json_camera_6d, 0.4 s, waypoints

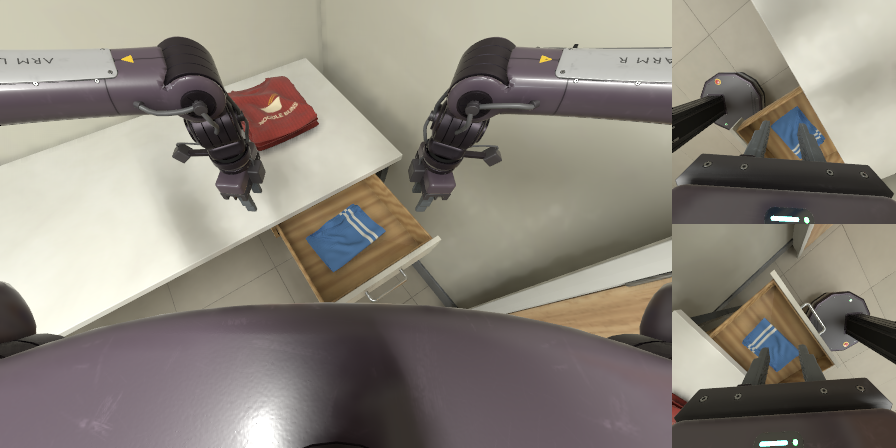R 192 -61 576, 0 46 89, 0 89 -46, 41. L -188 -60 575, 0 46 89, 9 -88 46, 40. Base. Head 0 62. Camera 1521, 0 -47 -89
{"right": {"position": [0.192, -0.061, 0.576], "rotation": [1.000, -0.001, 0.001, 0.001, 0.885, -0.465], "gripper": 0.041}, "left": {"position": [-0.188, -0.060, 0.575], "rotation": [-0.996, -0.079, 0.044, 0.090, -0.883, 0.460], "gripper": 0.040}, "base": [0.000, 0.000, 0.000], "head": [0.001, 1.083]}

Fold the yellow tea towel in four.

{"right": {"position": [0.192, -0.061, 0.577], "rotation": [1.000, -0.001, 0.000, 0.001, 0.885, -0.465], "gripper": 0.041}, "left": {"position": [-0.188, -0.062, 0.576], "rotation": [-0.996, -0.078, 0.045, 0.090, -0.883, 0.460], "gripper": 0.040}, "base": [0.006, 0.032, 0.042], "head": [0.001, 1.084]}
